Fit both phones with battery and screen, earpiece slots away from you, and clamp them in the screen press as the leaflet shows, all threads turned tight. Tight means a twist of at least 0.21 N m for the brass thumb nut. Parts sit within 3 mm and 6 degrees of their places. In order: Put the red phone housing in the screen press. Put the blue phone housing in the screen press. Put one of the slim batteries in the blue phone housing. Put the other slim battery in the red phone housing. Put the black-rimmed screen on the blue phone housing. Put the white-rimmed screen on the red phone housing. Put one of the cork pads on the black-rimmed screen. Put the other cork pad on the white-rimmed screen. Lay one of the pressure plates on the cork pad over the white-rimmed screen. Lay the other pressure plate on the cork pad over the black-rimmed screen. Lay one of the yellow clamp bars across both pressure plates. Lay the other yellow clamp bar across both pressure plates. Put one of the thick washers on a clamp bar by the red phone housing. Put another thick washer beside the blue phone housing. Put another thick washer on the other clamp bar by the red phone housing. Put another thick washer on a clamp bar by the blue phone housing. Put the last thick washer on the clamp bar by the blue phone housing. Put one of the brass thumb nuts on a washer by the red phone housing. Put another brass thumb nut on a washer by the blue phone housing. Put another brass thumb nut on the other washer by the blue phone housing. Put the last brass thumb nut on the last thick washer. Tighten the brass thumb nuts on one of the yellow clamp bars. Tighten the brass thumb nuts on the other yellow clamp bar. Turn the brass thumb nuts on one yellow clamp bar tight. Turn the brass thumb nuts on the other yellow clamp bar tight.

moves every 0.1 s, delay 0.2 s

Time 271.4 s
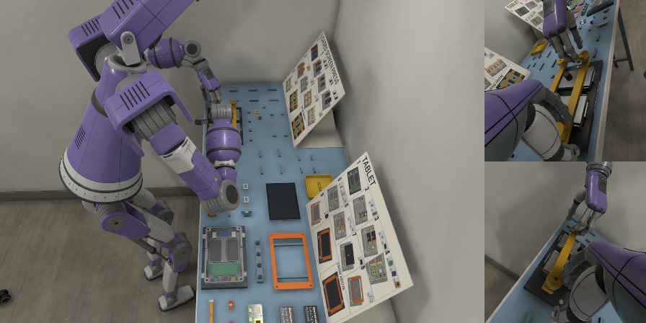C547 R476766527500600500497500600036t515520624i523573626m506569624r490540566e481740432 L464766575500600500433500574036t515479624i524431625m507426626r490460566e379724587

R471500499i501502500 L522500520m500499500
R480500488i501504500 L507500521m500497501
R497500484 L491500513
R510500487 L484500504
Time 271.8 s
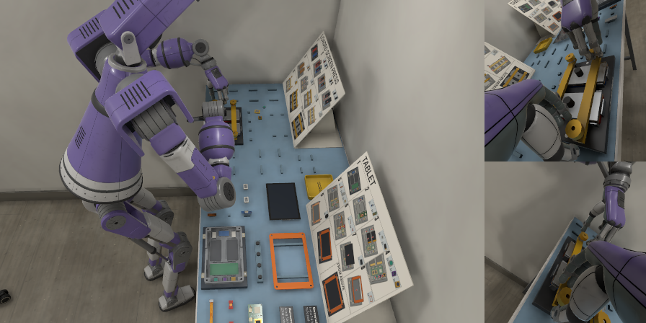C547 R467766527500600500497500600037t515521624i524572625m506573625r490540566e477742434 L472766581500600500433500574037t515479625i524427625m507428625r490460566e387725588

R514501493 L485500496i500502500
R517501497m499492498 L486501491i500508500
R517501498m499489498 L486501490i500511500
R519501500i498495500m499488498 L487501488i499511499
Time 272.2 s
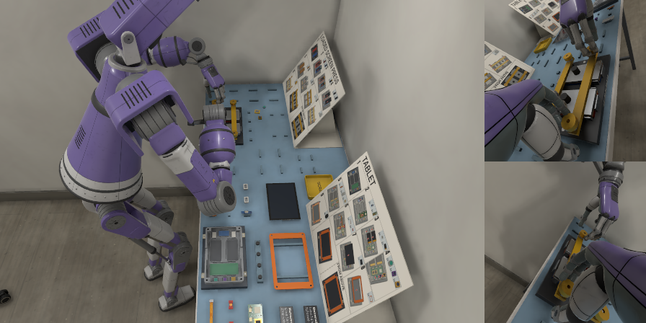C547 R471765525499600501496499600044t515521624i525578626m507581626r490540566e479741430 L467765580501600500433500574043t515479624i524420626m506423626r490460566e381724588

R516501504i497490499m500492498 L490501487i499509499m501508498
R506501511i498488499m500499500 L503501488i500501500m500510498
R491500516i499490499m500503501 L517501493i500497500m500509498
R477500510i500496500m500504501 L524500508i500496500m500503499
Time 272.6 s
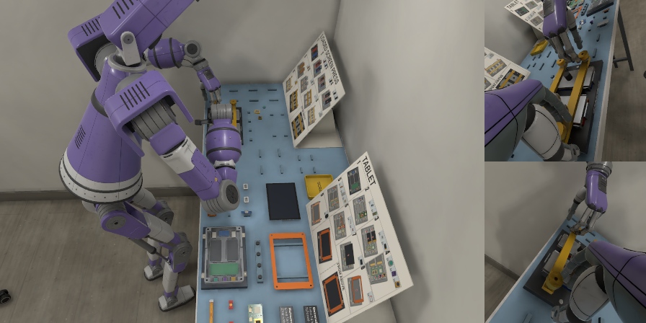C547 R476766527500600500497500600036t515520624i523573625m506569624r490540566e481740432 L464766575500600500433500574036t515479624i524431625m507426625r490460566e379724587

R471500499i500501500 L522500520m500499500
R481500488i501504500 L506499521m500497501
R497500484 L491500513
R510500487 L484500503
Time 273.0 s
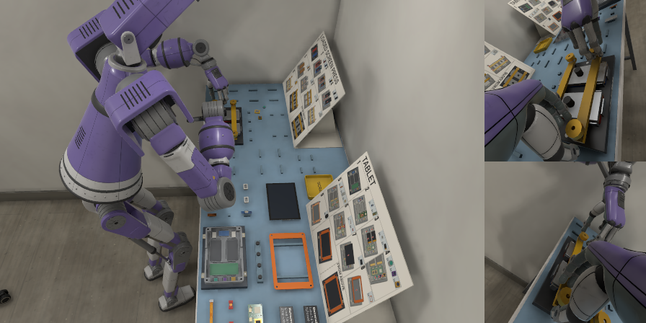C547 R467766527500600500497500600037t515521624i523571625m506573625r490540566e477742434 L472766581500600500433500574037t515479625i524427625m506428625r490460566e387725588

R514501493 L485500496
R517501497m499491499 L486501491i501508500
R518501499499501500500i499499500m499488498 L487501490i501511499
R519501501i498495500m499488498 L487501488i500512499
